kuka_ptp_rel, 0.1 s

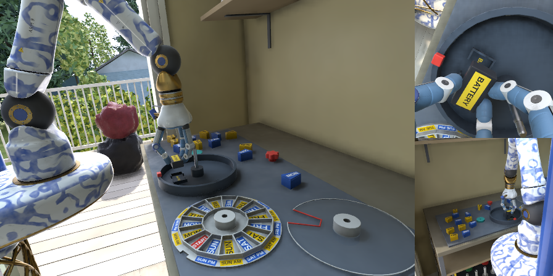R joints 22 17 -17 124 8 39 -25, 353 -219 85, 2 0 -100, 94 -34 2, 24, tips 0 -34 146, 11 7 146, -11 7 146. Torso joints 489. Base. Camera 44 -768 318, 57 77 -29, 78 -62 -10

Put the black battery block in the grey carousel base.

PTP_REL {A1 0.09, A2 0.56, A3 0.14, A4 0.03, A5 0.26, A6 -0.56, A7 -0.17}
GRIP(9.5)
